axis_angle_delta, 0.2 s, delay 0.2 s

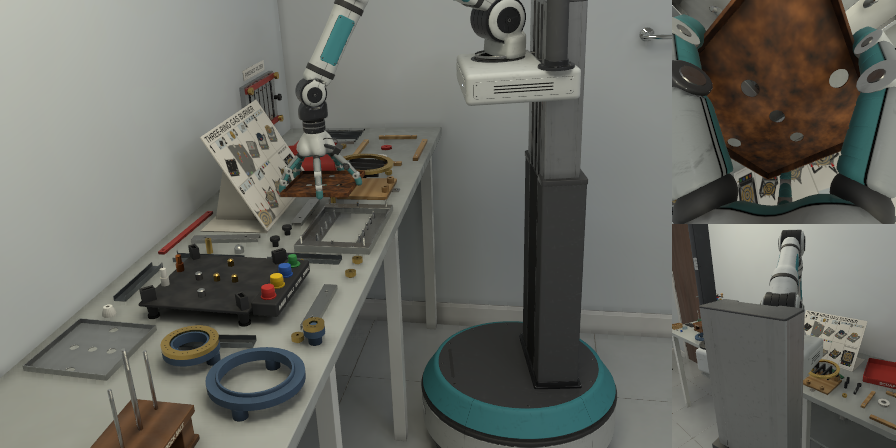R 559 190 96, 0 0 -100, 98 -21 0, 158, tips 0 -110 133, 97 -32 138, 58 85 138, -59 86 138, -99 -33 137. Base. Camera 315 2056 735, 10 -92 -37, -99 -8 -8

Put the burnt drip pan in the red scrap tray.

position: 0.0 0.2 0.1; rotation: -0.97 0.25 0.00 0.1; thumb: 0.0 2.5 1.2; index: -2.7 0.8 1.0; middle: -0.9 -2.7 1.0; ring: 0.9 -2.6 1.0; little: 2.7 0.8 1.1
base: 0.0 0.1 0.0
